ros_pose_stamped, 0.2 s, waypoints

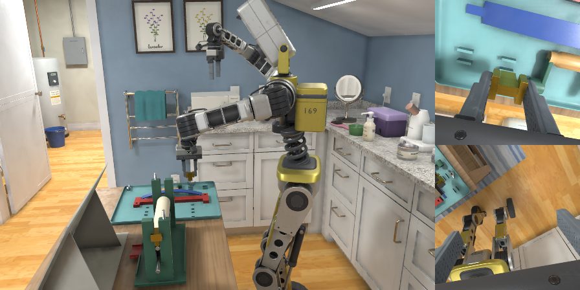R 380 -238 482, 0 0 -100, 0 -100 0, 110. L 434 25 80, 0 0 -100, 94 34 0, 37. Base. Camera -62 1388 635, 25 -93 -28, -97 -25 -2
right_pose: {position: {x: 0.3804, y: -0.2379, z: 0.4816}, orientation: {x: -1.000, y: 0.000, z: 0.000, w: 0.000}}
right_gripper: {position: 0.1100}
left_pose: {position: {x: 0.4338, y: 0.0248, z: 0.0795}, orientation: {x: -0.575, y: -0.818, z: -0.002, w: 0.001}}
left_gripper: {position: 0.0365}
base: {forward: 0.0000, left: 0.0000, turn_left: 0.000}

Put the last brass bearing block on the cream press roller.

left_pose: {position: {x: 0.4338, y: 0.0248, z: 0.0885}, orientation: {x: -0.575, y: -0.818, z: -0.001, w: 0.002}}
left_gripper: {position: 0.0263}
base: {forward: -0.0001, left: 0.0000, turn_left: 0.000}
